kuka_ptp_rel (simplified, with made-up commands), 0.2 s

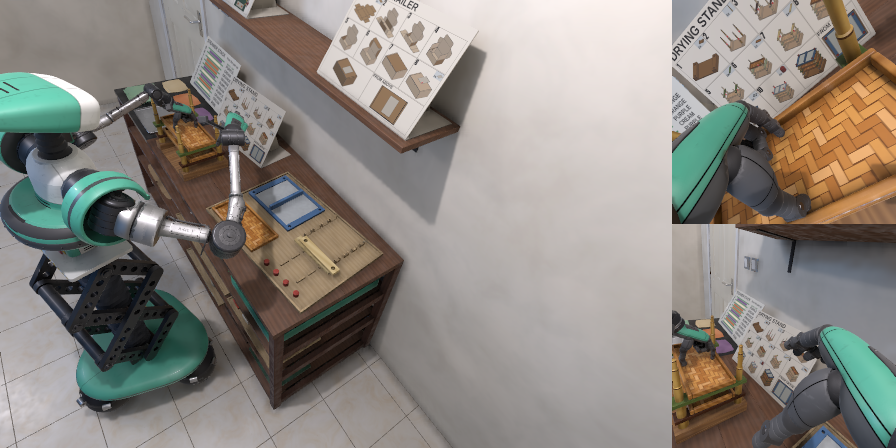R joints 64 51 -45 110 -100 47 -150, 531 -55 392, 10 64 -77, 84 36 41, 96, tips 15 -12 123, 21 106 124, 4 106 125, -13 107 122, -28 104 102. L joints 46 39 -21 75 48 -70 -5, 627 349 164, 0 1 -100, -98 20 0, 51, tips 15 -1 123, 15 -90 126, 7 -43 74, -10 -40 65, -21 -40 59. Torso joints 299. Base. Camera -203 -1029 1191, 59 36 -72, 62 -78 12

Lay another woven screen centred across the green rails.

L: PTP_REL {A1 0.24, A2 0.02, A3 0.00, A4 0.06, A5 0.02, A6 -0.28, A7 0.06}
L: GRIP(50.1)
L: SET_thumb({thumb_x -0.9, thumb_y -2.9, thumb_z 1.5})
L: SET_index({index_x -0.8, index_y -1.6, index_z -0.6})
L: SET_ring({ring_x 0.0, ring_y 0.1, ring_z 1.3})
L: SET_little({little_x -0.2, little_y 1.1, little_z 0.3})
